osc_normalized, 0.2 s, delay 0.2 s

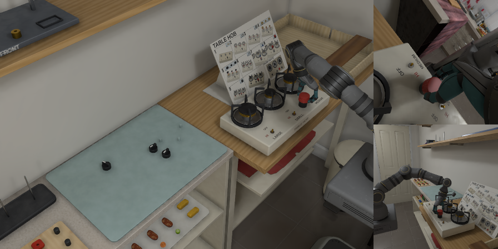R 471 -151 109, 19 2 -98, -97 -15 -19, 36, tips 12 14 105, 18 62 106, 3 63 106. Base. Camera -131 1132 1159, 53 -52 -66, -72 -70 -3

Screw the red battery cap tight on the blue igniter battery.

[-0.003, 0.000, 0.001, -0.008, -0.004, -0.196, 0.49, 0.000, 0.000, 0.000, 0.000, 0.000, 0.000, 0.000, 0.000, 0.000, 0.000, 0.000, 0.000]
